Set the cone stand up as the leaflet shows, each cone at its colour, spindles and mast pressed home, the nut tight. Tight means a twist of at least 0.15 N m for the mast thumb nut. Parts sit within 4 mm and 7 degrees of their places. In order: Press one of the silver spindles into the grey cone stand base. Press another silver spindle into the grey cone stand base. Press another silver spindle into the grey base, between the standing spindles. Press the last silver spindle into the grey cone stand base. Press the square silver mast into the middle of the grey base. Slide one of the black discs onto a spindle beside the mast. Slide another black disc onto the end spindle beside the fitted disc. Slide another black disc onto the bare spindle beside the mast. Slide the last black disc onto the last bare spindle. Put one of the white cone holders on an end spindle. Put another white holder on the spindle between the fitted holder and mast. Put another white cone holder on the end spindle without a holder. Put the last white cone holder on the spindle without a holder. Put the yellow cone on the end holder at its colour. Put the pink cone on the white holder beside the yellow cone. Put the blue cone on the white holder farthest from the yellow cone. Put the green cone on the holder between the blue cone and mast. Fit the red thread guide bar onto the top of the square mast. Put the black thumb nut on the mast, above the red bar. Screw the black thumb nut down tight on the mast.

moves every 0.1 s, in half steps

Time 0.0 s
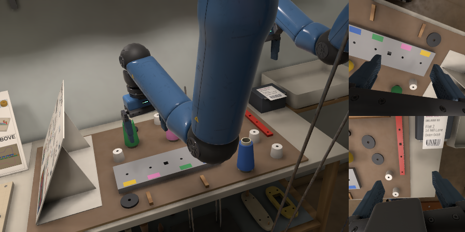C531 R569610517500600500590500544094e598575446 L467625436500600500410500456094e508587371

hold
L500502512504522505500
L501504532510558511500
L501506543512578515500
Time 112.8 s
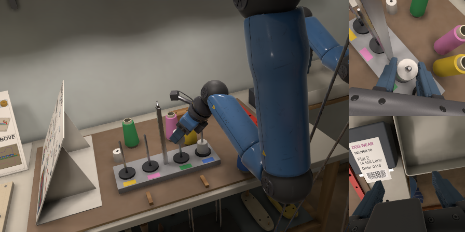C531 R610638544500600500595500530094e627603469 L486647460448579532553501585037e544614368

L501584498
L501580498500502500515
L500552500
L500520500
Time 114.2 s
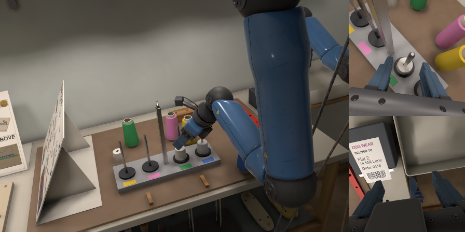C531 R610638544500600500595500530094e627603469 L490646457448579533553500585052e544612363

L537408477519476487500
L534416482534454473500
L515436500541444466500
L494456519542440464500
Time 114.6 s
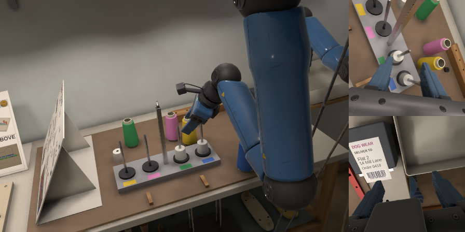C531 R610638543500600500595500530094e627603469 L495630456452580536519469593052e543612362

L478470530540438463500
L471476531541438461500
L467480529540436459500
L467482529540436459500
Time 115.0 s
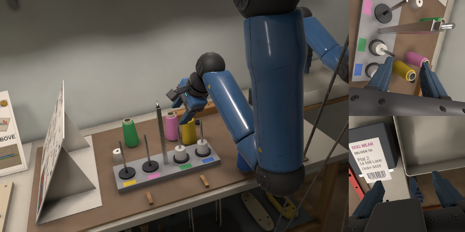C531 R610638544500600500595500530094e627603469 L489625463458582540463445575052e543615374

L467484529538436458500
L466486527537436457510
L464486526535436456500
L463486525536434454500
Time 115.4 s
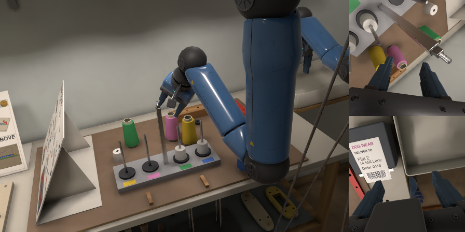C531 R610638544500600500595500530094e627603469 L481622469465583544418450529053e539617385

L462486522534434454500
L462488521531436455500
L463488519529434454500
L461488518528434451500
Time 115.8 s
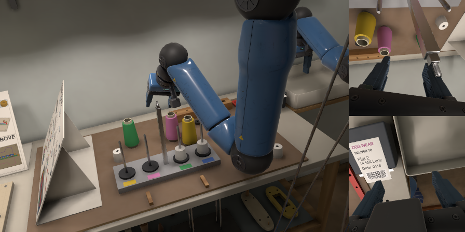C531 R610638544500600500595500530094e627603469 L472619473472583548405482474062e532617394

L460492515526434450500
L459498513526434450500
L459506513525434450500
L458516510523434449500
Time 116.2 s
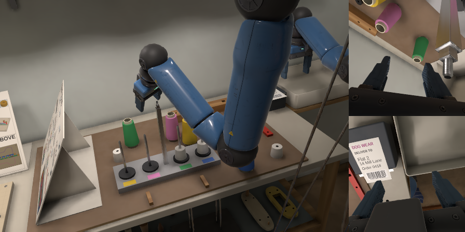C531 R610638544500600500595500530094e627603469 L463620476479583551431525432062e525616400

L457524507521434448500
L458530506521434448500
L459534504518436449500
L459536504516436448500
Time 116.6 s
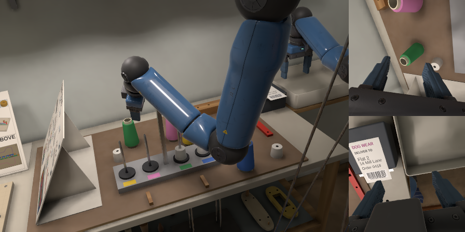C531 R610638544500600500595500530094e627603469 L454627478486583555487553416062e520615402

L458540501515436446500
L458546497514434445500
L456546496512434444500
L459546495510436443500
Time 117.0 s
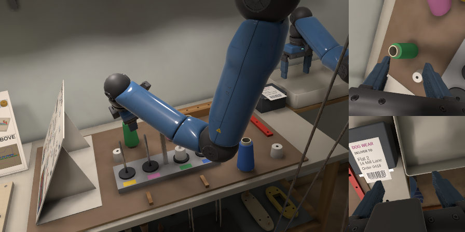C531 R610638544500600500595500530094e627603469 L445637477494581558550553431062e514613403

L459546493507436444500
L458548490507436444500
L458554490505438443500
L461562489503440444500
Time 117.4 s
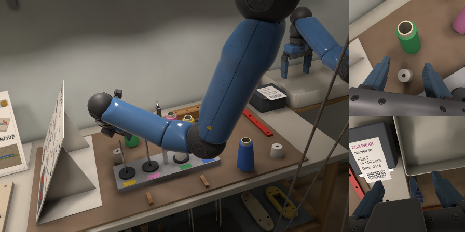C531 R610638544500600500595500530094e627603469 L435649475501580560592523468062e507611405

L465564491502446451500
L473560492501458463500
L487536494500478480500
hold
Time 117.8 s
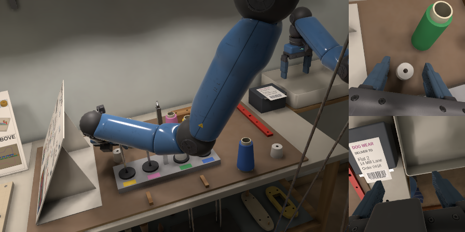C531 R610638544500600500595500530094e627603469 L431659474505579561600499493062e501609405

hold
hold
L500500500
hold
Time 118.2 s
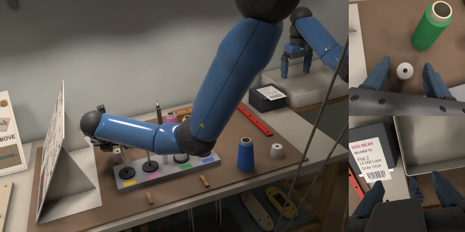C531 R610638544500600500595500530094e627603469 L431659474504579561600500493062e501609405

L499510502
L499526502
L501536503
L500538500
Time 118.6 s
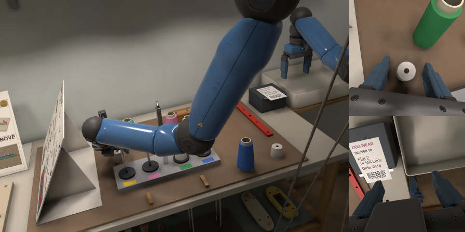C531 R610638544500600500595500530094e627603469 L431665475504579561600500493062e501608406

L500530500500498500460
L500520500500498500460
L500510500500500500460
hold
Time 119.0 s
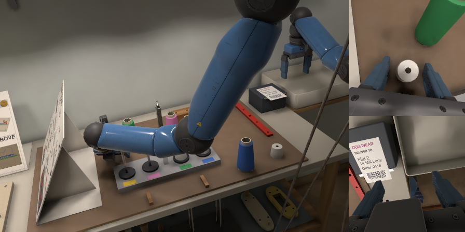C531 R610638544500600500595500530094e627603469 L431669475504579561600500493062e500608406

L501500498
hold
hold
L500500500502500501460
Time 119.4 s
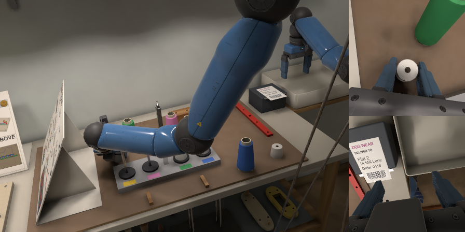C531 R610638544500600500595500530094e627603469 L431669474504579561600500493039e500608406

L500500500500500500461
hold
L500500500500500500500
hold
L501494498
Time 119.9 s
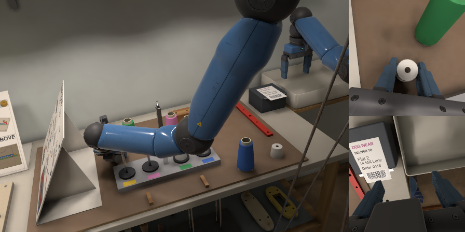C531 R610638544500600500595500530094e627603469 L431669474504579561600500493038e500608406

L502464496500498500500
L503430493500496500500
L506408485500492500500
L511400476501486498500
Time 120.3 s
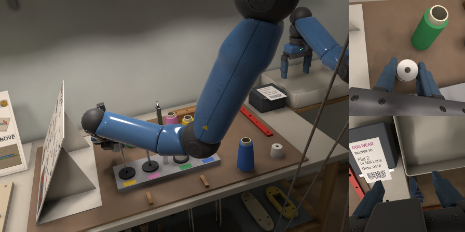C531 R610638544500600500595500530094e627603469 L432654472500579561600500499038e504610404

L514396464501480498500
L517400457500476500500
L521410448500472500500
L523420438501466498500
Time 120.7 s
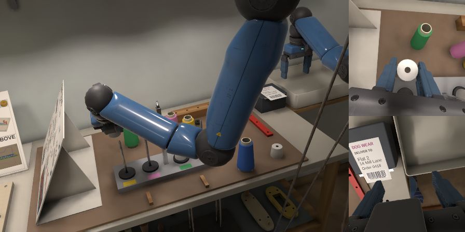C531 R610638544500600500595500530094e627603469 L436633461488579560598501519038e511613400

L525438434501464498500
L525460434500464500500
L521490442500468500500
L516514455500474500500
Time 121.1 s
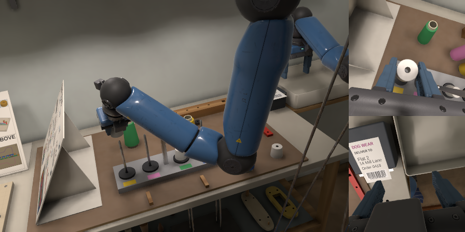C531 R610638544500600500595500530094e627603469 L441626448473579556590500543038e523616394

L509516475500486500500
hold
hold
hold
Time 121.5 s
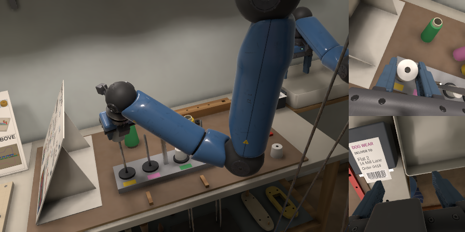C531 R610638544500600500595500530094e627603469 L441628446471579555589500546038e527616393

hold
L503506499
L503512499
L501520498
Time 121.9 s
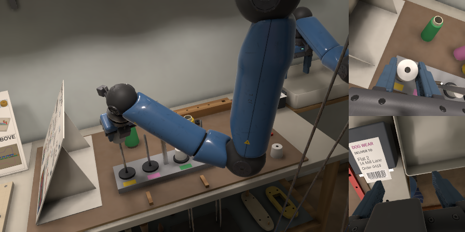C531 R610638544500600500595500530094e627603469 L442629446471579555589500546038e528616392

L500528500
L500550500
L500574500
L501584498
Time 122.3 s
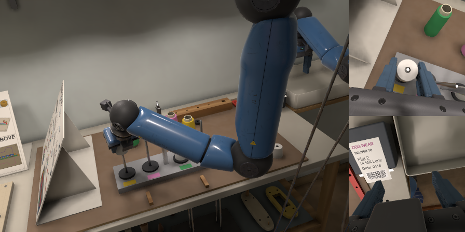C531 R610638544500600500595500530094e627603469 L441643446472579555589500546038e531617391

L501584498
L501584498
L500580500500500500514
L500552500
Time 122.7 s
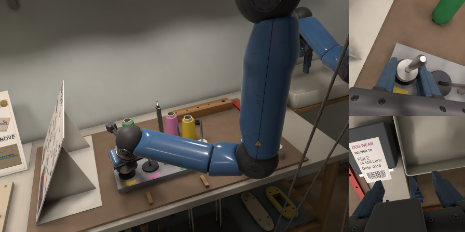C531 R610638544500600500595500530094e627603469 L441659446472579555589500546038e534617390

L501522498
hold
hold
hold
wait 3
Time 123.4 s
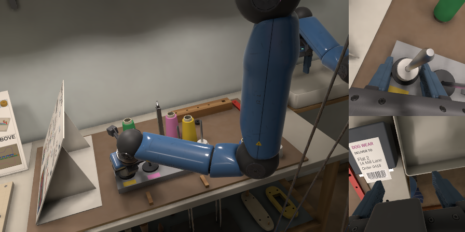C531 R610638544500600500595500530094e627603469 L442662446472579555589500546052e535617390

R502506475507470494500 L503466497
R504514447514440489500 L510430493500498500500
R505518434515428485500 L519408487
R508516433514424482468 L526400481
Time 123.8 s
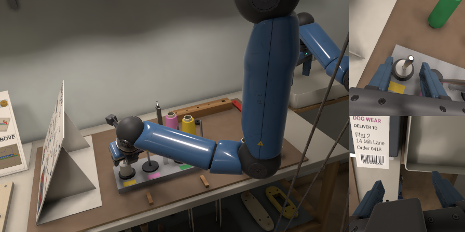C531 R610641535506599509578490562094e628609457 L444649445471579554588500547052e536617390

R506518433513422480500 L529398478
R505520434511422476500 L531404479
R505520434510424472500 L533420480
R505518434509426471500 L531440479500498500500
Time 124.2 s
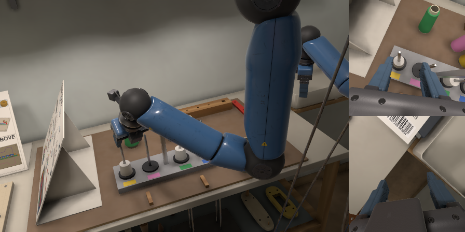C531 R611644522512597522534475591076e633616436 L450630440471579554588500547052e538617389

R506516433506426468500 L519468487
R506516433505426465500 L506490496
R503518434504428462500 L500498500
R503518434503430460500
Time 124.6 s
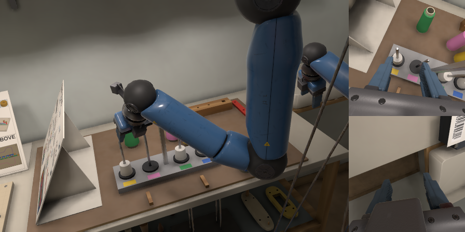C531 R613649505521590538466471589062e641617418 L453624438470579554588500548052e539617389

R505518434502432457500
R505516434500434456500
R505514439498440455500
R505514445498448460500
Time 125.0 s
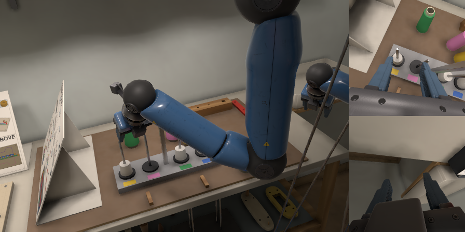C531 R614652491528582550420491560062e655614407 L453624438470579554588500548052e539617389

R503510469498470475500
hold
R497500501500500500500
hold
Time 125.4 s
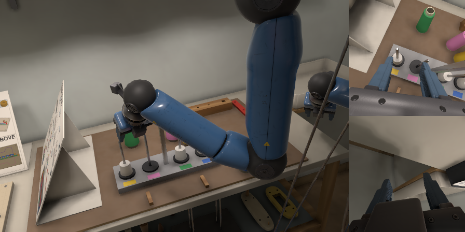C531 R614653487530578554413500548062e659613406 L453625438470579554588500548052e539617389

hold
hold
B497504507
B492512518
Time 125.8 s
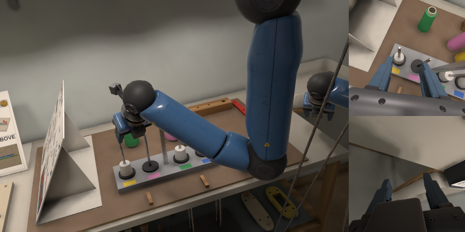C531 R612653486529579554412500547062e659613406 L452624435469579553587501549052e538617388

R499498497 B486521529
B481528538
B478533545
B477534548
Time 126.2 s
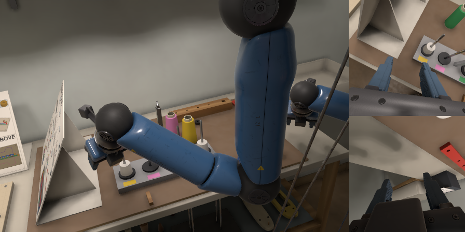C531 R593653477523579557407500538062e648613402 L439625410464579550582500558052e530617371

B478532547
B480528542
B485522533
B490515522
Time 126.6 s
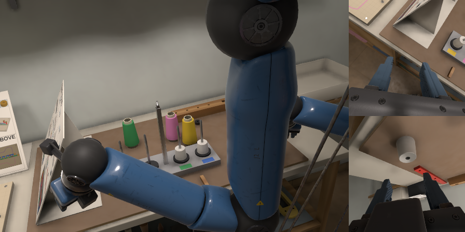C531 R571653462516578560403500525062e637613397 L428625375458578545573500568052e523617351

B496507510
hold
hold
hold
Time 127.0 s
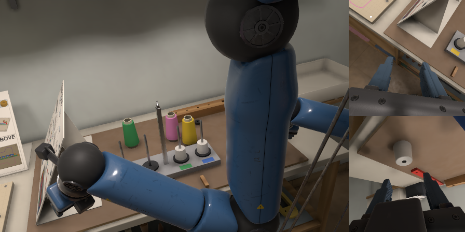C531 R570653462515579560403500524062e635613396 L427625374457579545572500569052e523617348

hold
hold
R498506496500488500500
R496516499500474500500
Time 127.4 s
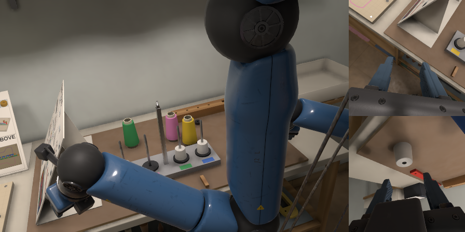C531 R570654462511579561402500518062e636613396 L427625373457579545572500569052e523617348

R497518500500470500500
R498518499500470500500
R497518497500470500500
R495516496500470500500
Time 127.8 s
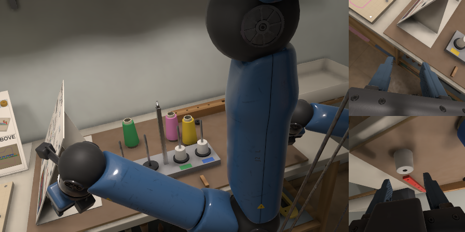C531 R569658462497579562400500495062e642610392 L428624374457579545572500569052e523617348

R497510497502482501500
hold
hold
hold
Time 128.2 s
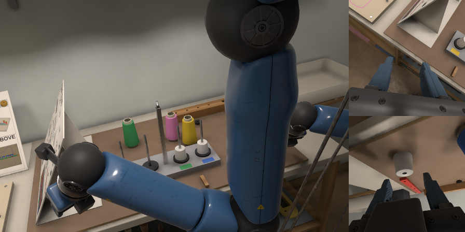C531 R569659461494578562401500490062e644609390 L427625373457579545572500569052e523617348

hold
hold
R503516503498500499500
R503534505497498500500
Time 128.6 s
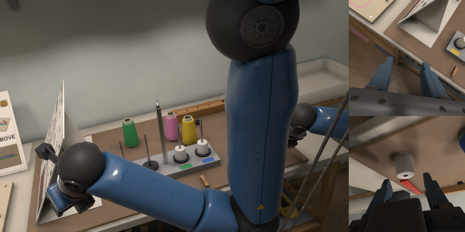C531 R569662462494579561401500490062e644609390 L427625373457579545572500569052e523617348

R502538504
R500536500500500500460
R500526500500500500460
R500514500500500500460
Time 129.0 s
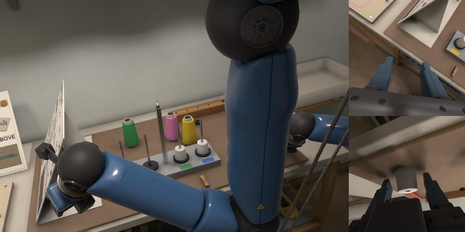C531 R569669462493579561401500489057e643609389 L427625373457579545572500569052e523617348

R500506500
R500502500500500500460
R501500498500500500462
hold
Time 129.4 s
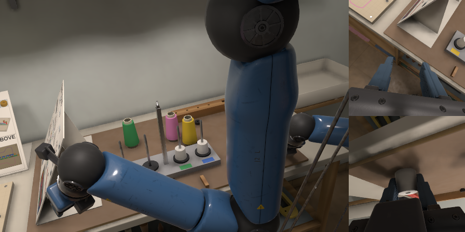C531 R569669462493579561401500489038e643609389 L427625373457579545572500569052e523617348

R500500500
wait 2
R497466500
R488430498
R467416496500498500500
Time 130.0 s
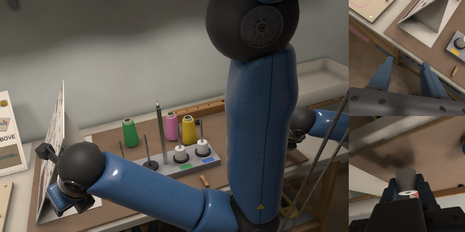C531 R568662462493579561401500489038e643609390 L427625373457579545572500569052e523617348

R444416496
R428420496500496500500
R420424494
R415430493500496500500
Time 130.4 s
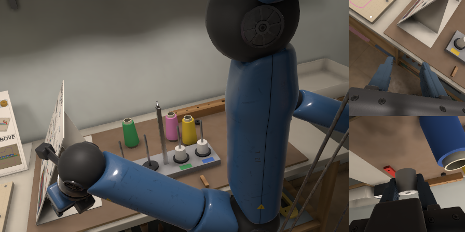C531 R554644461492579561401500487038e632614399 L427624373457579545572500569052e523617348

R411434492500494500500
R409438491500494500500
R408440493500496500500
R408442493500496500500
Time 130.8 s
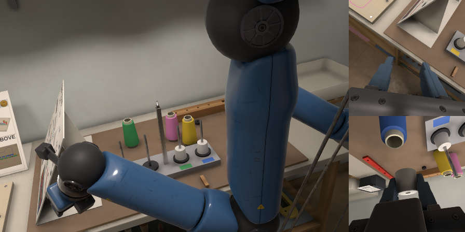C531 R536632459490579561401500483038e611617406 L427624373457579545572500569052e523617348

R407442491500494500500
R407442491500494500500
R407442491499494502500
R407440491499494502500
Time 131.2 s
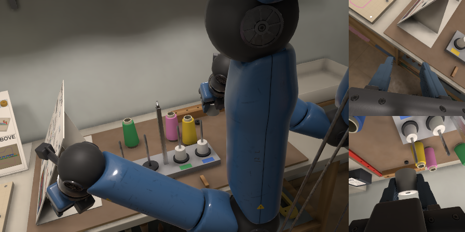C531 R513617457487579560402500479038e587614410 L427625373457579545572500569052e523617348

R408440493500494500500
R407442491500494500500
R407444491
R404450492499494502500
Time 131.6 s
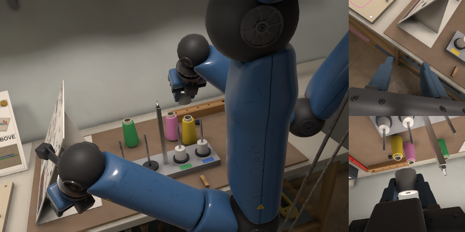C531 R492604456486579560403500476038e565605412 L427625373457579545572500569052e523617348

R401460489
R405478490502494501500
R414500492502494501500
R433534494499494502500
